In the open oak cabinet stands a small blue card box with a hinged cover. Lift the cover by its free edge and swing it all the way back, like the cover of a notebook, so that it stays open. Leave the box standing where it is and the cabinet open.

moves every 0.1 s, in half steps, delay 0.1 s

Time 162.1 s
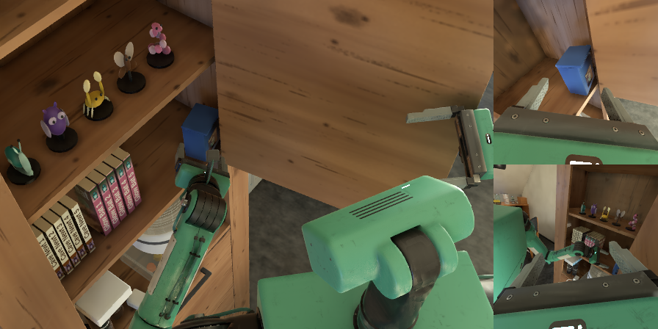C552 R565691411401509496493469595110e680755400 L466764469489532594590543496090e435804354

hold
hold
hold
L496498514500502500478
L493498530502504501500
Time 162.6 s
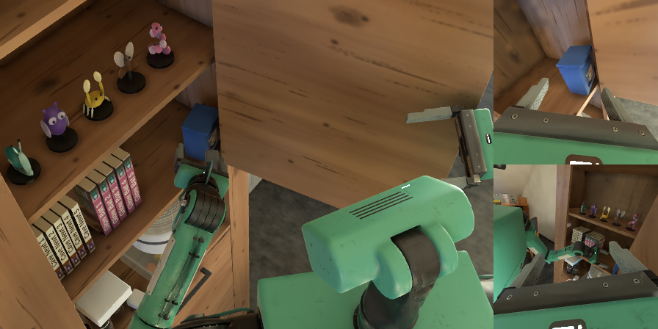C552 R565691411401509496493469595110e680755400 L466764469489532594590544496090e435804354

L489498543503506504500
L487502551501506503500
L489500552501504503500
L493502548501504503500
L497502540501504503500
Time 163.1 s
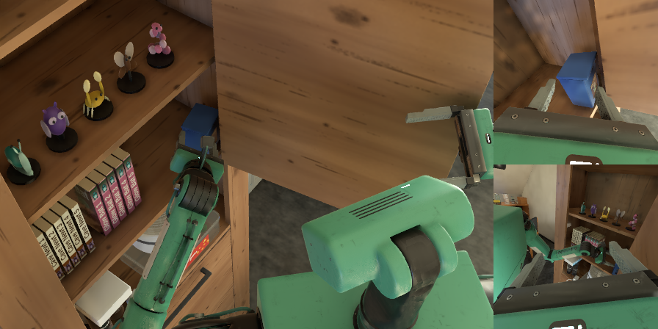C552 R564691411401509496493469595110e680755400 L463765482492531595589546492068e433800362

L497502534
L499500526
L500500520
L499498517
L500498515
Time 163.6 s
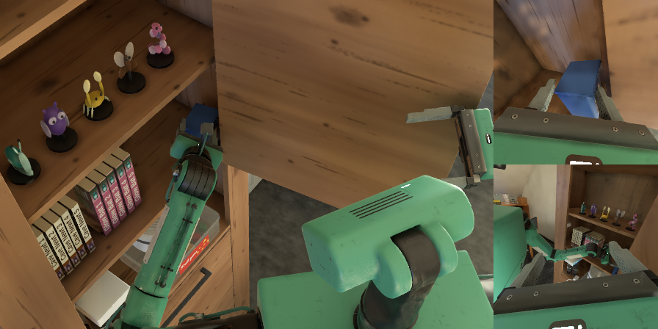C552 R565691411401509496493469595110e680755400 L463765490493531595588547491068e434799366

L500498509
hold
hold
hold
L497502496
L496508498501500498500
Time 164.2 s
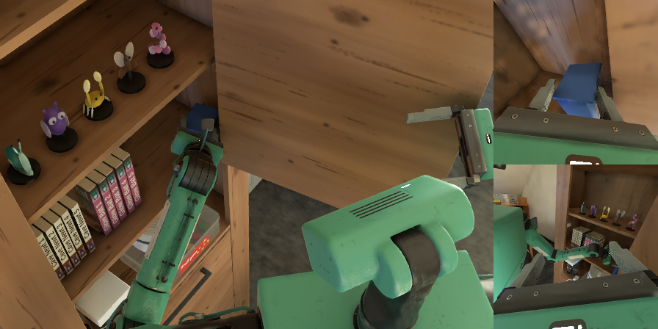C552 R565691411401509496493469595110e680755400 L463765493493531595588547491068e434798368

L499512497500498496500
L504516497501496494500
L505522498499496493500
L505530498497498492500
L507536499495498491500
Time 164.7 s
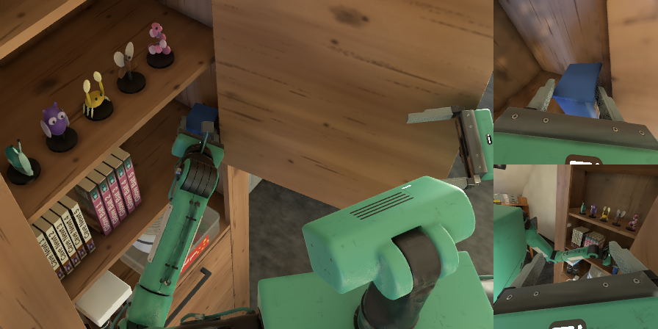C552 R565691410401509496493469595110e680755400 L463766493492528596589545494070e437800367

L508540497493498490500
L508542497
hold
hold
L507546499487498485500
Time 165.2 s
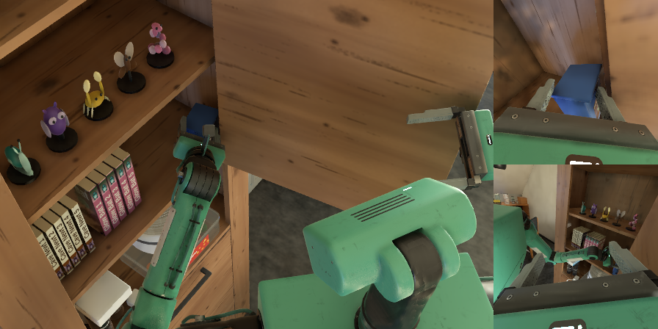C552 R565691410401509496493469595110e680755400 L463766493491525597589545497071e438801366

L509550500486498482500
L511554501485498480507
L511558501485498480500
hold
hold
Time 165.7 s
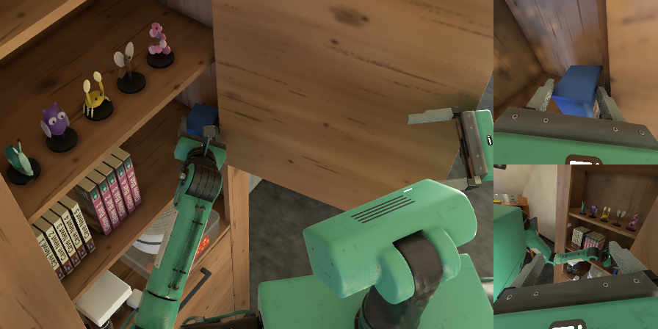C552 R565691410401509496493469595110e680755400 L463766493490522597590543500072e441803366

hold
hold
L506558501481502480490
L505556503
L505556503482502478500
L507556503481500474491
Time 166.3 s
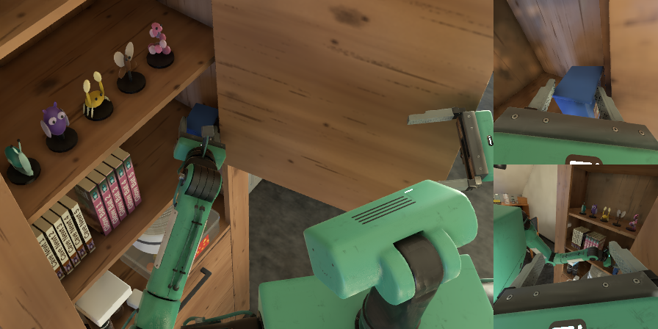C552 R565691410401509496493468595110e680755400 L463766493491522597592540500068e441803366

L506556505482500472500
L506556505481500469500
L506554505483498466500
L509552504484496464500
L512552503483496461500
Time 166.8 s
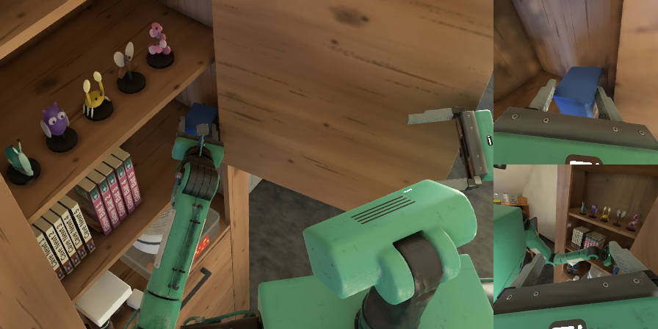C552 R565691410401509496493469595110e680755400 L462765493490523597594534502067e443804366

L513552501483498457500
L513552501484498459500e522512495
L510552502484498464500
L507552503485498466500
L507550503487498467500
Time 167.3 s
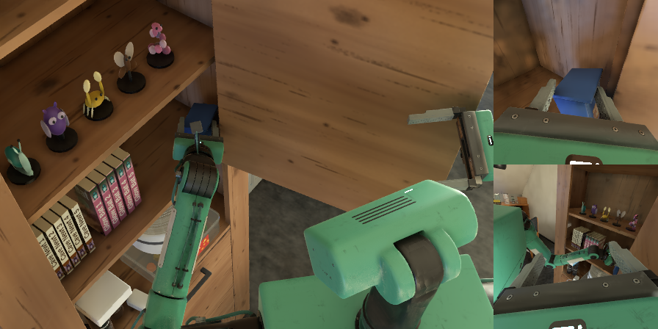C552 R565691410401509496493469595110e680755400 L462764494491524597598518504067e446805367

L508542502486498474500
L509532500487500481500
L508518497489502486500
L506506496493502490500
L505496494496502494500
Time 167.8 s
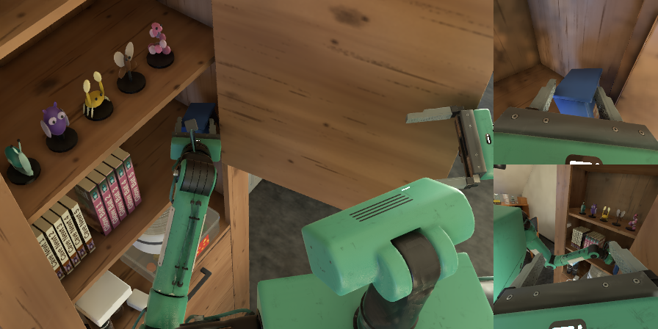C552 R564691411401509496493469595110e680755400 L461764494491525596599515506063e447805368

L503488493500502496500
R501498494 L503482493
L502480492
hold
hold
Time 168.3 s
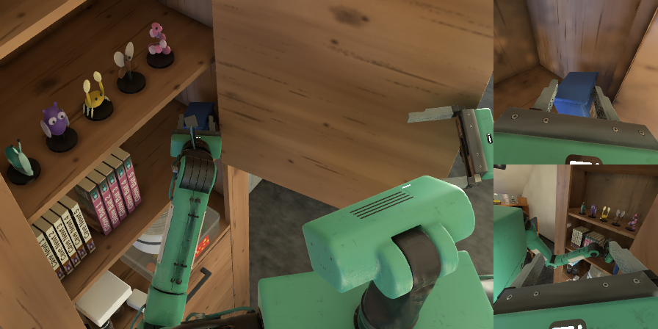C552 R565691411401509496493469595110e680755400 L462761493492525596599513505059e446804369

hold
hold
L498502499498502504509
L497504501495502506500
L496504503494502508500
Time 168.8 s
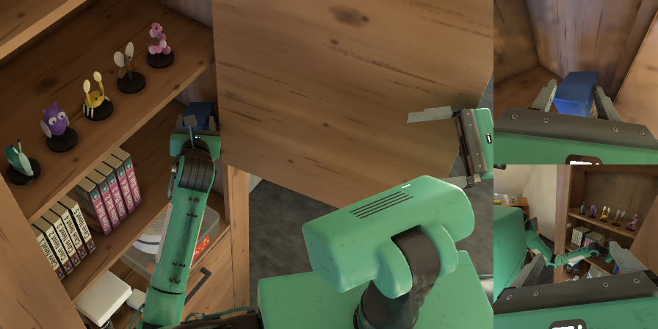C552 R565691411401509496493469595110e680755400 L462761494492527596599515504068e445803369

L496506503494504508500
L497508501494504508500
L497506501496502509500
L499504502495502506500
L498504504494502504500
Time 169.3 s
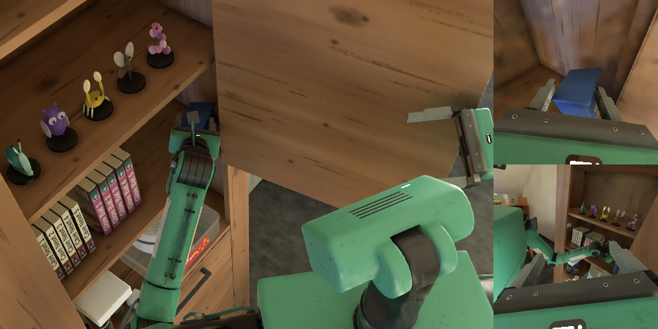C552 R565691411401509496493469595110e680755400 L461763495493532595597523500068e442801371

L499504506495502502500
L498504508494502499500
L498504504496500498500
L500502500500498496500
L501508498501498494500
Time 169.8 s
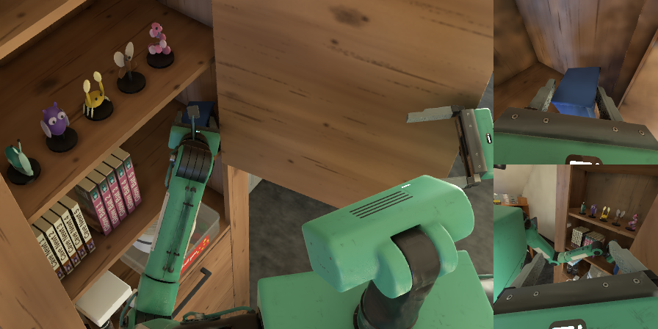C552 R565691411401509496493469595110e680755400 L461764497493535593598522499068e442800373

L503512499501498494500
L504520500500496491500
L506530501499496488500
L506538501496498489500
L505542503494498489500
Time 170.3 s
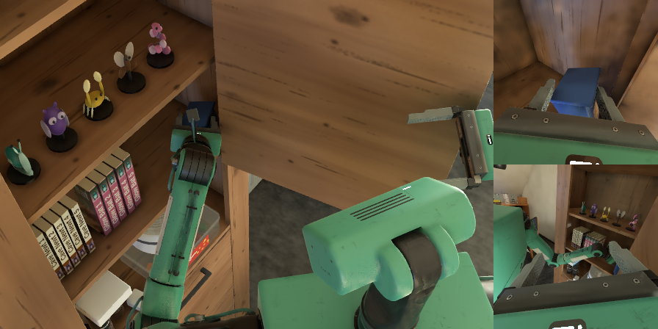C552 R565691410401509496493469595110e680755400 L462765497492531595598518502070e445802372

R496500503
L508540502
hold
hold
L508540502487498485493
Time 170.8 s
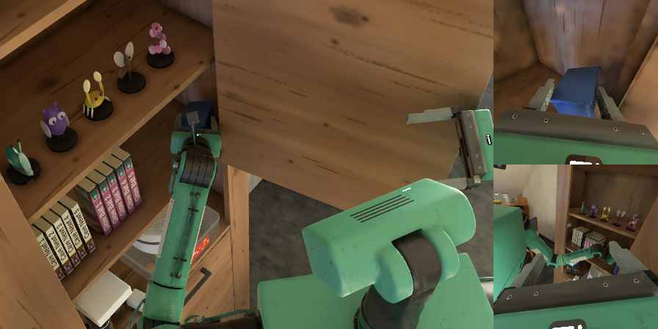C552 R565691410401509496493469595110e679755400 L461765497491530595598517504071e446802371

L507540503486494482500
L509538504487494481500
L512538503488494479500
L510536502490494475504
L510536502490494475500
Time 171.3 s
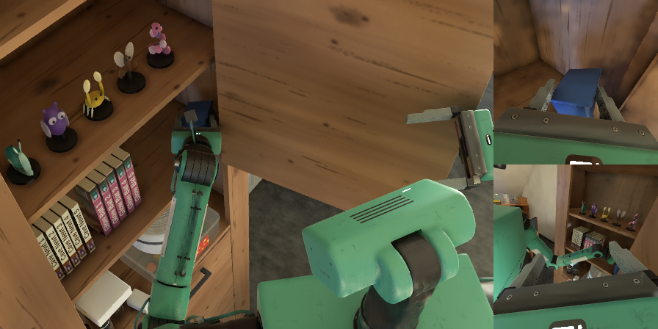C552 R564691410401509496493469595110e679755401 L461765497489530595599510509069e450803373

L512538503
hold
hold
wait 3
L514538502489500482490
L514536502490500478500
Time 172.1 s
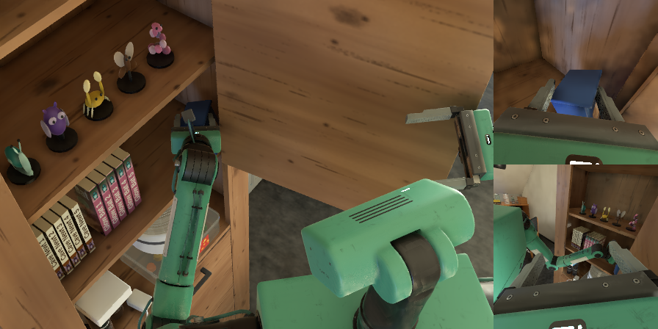C552 R564691410401509496493469595110e679755401 L460765497488531594599507511068e451803373

L517534501490498473500
L520534500491498472496
L524532500491500472500
L527530499492500470500
L529528500491498467500
